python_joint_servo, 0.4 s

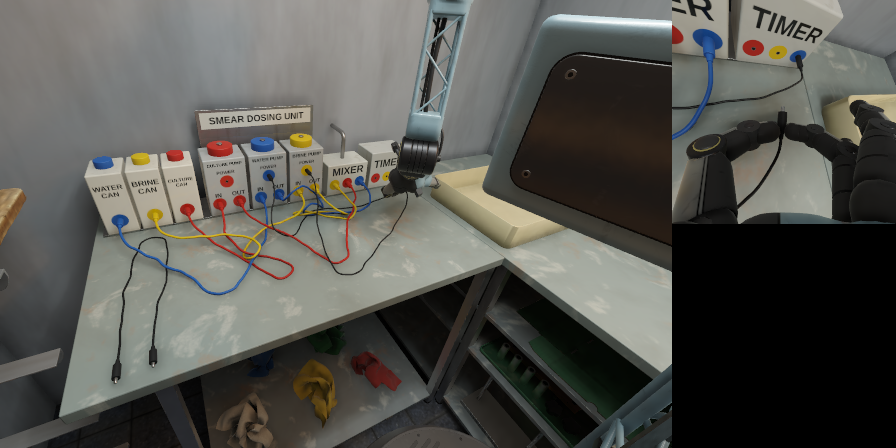R joints 30 75 3 112 25 -55 57, 607 -390 880, 43 -60 -67, -47 -78 40, 5, tips 0 -17 158, 30 94 176, 0 11 161, -30 94 176. Torso joints 802. Camera 119 391 1332, 59 -58 -56, -67 -74 7
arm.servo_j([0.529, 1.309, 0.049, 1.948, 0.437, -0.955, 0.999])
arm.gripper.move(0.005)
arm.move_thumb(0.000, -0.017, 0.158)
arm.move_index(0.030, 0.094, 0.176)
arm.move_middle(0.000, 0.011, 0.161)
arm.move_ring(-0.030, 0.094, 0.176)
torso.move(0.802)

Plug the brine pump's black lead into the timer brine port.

arm.servo_j([0.590, 1.356, 0.015, 1.758, 0.179, -0.809, 0.960])
arm.gripper.move(0.000)
arm.move_thumb(0.000, 0.007, 0.140)
arm.move_index(0.030, 0.095, 0.176)
arm.move_middle(0.000, -0.025, 0.130)
